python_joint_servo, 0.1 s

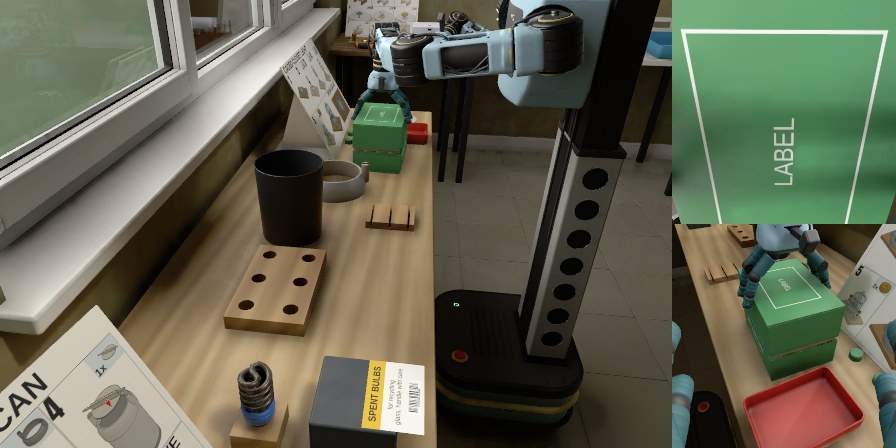R joints -34 32 57 115 -57 98 -160, 301 -363 999, 40 86 -30, 91 -43 0, 112, tips 19 -66 131, 19 66 131, -19 66 131, -19 -66 131. L joints 78 -8 -88 72 78 -90 76, 415 -123 887, 0 0 -100, -100 7 0, 112, tips 18 76 125, 19 -76 125, -19 -76 125, -19 76 125. Torso joints 678. Base. Camera 324 1305 1373, 13 -85 -51, -99 -15 0
right.servo_j([-0.594, 0.558, 0.998, 2.012, -0.991, 1.703, -2.799])
right.gripper.move(0.112)
right.move_thumb(0.019, -0.066, 0.131)
right.move_index(0.019, 0.066, 0.131)
right.move_middle(-0.019, 0.066, 0.131)
right.move_ring(-0.019, -0.066, 0.131)
left.servo_j([1.370, -0.133, -1.533, 1.263, 1.363, -1.573, 1.325])
left.gripper.move(0.112)
left.move_thumb(0.018, 0.076, 0.125)
left.move_index(0.019, -0.076, 0.125)
left.move_middle(-0.019, -0.076, 0.125)
left.move_ring(-0.019, 0.076, 0.125)
torso.move(0.678)
base.move(0.000, 0.000, 0.000)

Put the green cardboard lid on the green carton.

left.servo_j([1.358, -0.134, -1.543, 1.261, 1.352, -1.562, 1.325])
left.move_thumb(0.018, 0.070, 0.128)
left.move_index(0.019, -0.068, 0.129)
left.move_middle(-0.019, -0.068, 0.129)
left.move_ring(-0.019, 0.070, 0.128)
